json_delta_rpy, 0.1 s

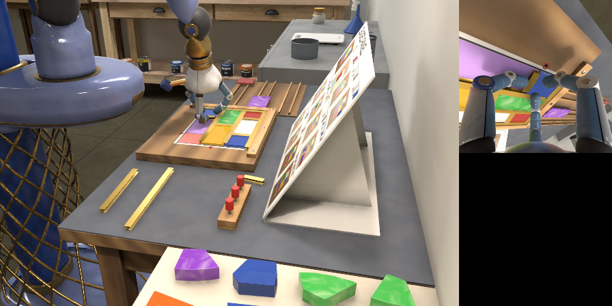R 406 64 24, -1 27 -96, -1 96 27, 27, tips 0 -21 133, 18 10 133, -19 11 133. Base. Camera 739 -929 435, -24 86 -45, 97 26 -2

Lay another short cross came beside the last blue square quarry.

{"arm": {"position": {"x": -0.3, "y": 2.0, "z": -0.1}}}
